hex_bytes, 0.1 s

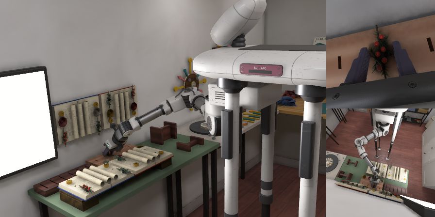R -328 674 1737, -53 72 45, 65 0 76, 38. Base. Camera 723, -1 25 97, 100 5 0

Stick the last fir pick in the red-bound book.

81F8007DF800800800AD5800800800
